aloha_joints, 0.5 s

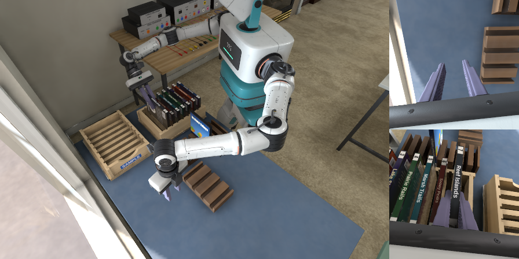R joints 71 27 -70 65 -66 84 -80, 506 -43 915, -28 65 -71, 92 39 0, 14. L joints 99 55 -104 69 -83 86 -46, 538 440 928, 0 0 -100, -85 -52 0, 38. Torso joints 354. Base. Camera 565 794 1693, -20 -61 -77, -95 32 -1
[1.728, 0.966, -1.807, 1.198, -1.449, 1.504, -0.806, 0.30, 1.236, 0.475, -1.222, 1.140, -1.148, 1.461, -1.397, 0.11, 0.354, 0.000, 0.000, 0.000]

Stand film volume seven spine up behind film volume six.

[1.728, 0.966, -1.807, 1.198, -1.449, 1.504, -0.806, 0.30, 1.224, 0.470, -1.221, 1.125, -1.147, 1.457, -1.415, 0.08, 0.354, 0.000, 0.000, 0.000]
